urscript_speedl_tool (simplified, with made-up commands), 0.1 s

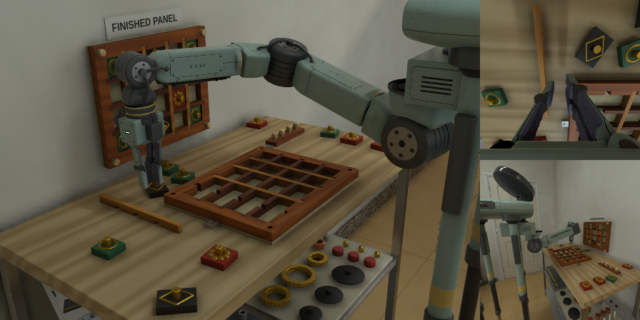R -219 469 1059, 2 100 0, 62 -1 79, 20. Base. Camera 548, -1 38 93, 100 3 0

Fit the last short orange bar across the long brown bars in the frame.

speedl(in_tool([0.075, -0.102, 0.045, 0.00, 0.00, 0.00]), a=5)
rq_move(212)
set_base([0.000, 0.000, 0.00])
